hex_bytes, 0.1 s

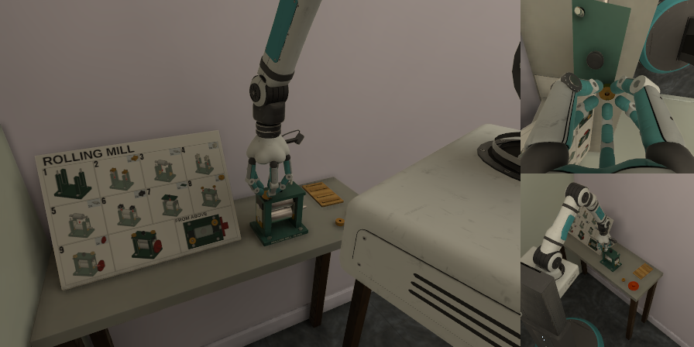R 19 398 685, 0 100 0, -35 0 -94, 27, tips 0 -24 145, 20 -6 145, 12 17 145, -12 16 145, -21 -7 145. Base. Camera 1364, 0 46 89, 100 0 0

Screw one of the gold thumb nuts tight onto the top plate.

80080081F8008027B9CCD8007C781C8557E482683884A82D7CC84B8267B47E4824800800800
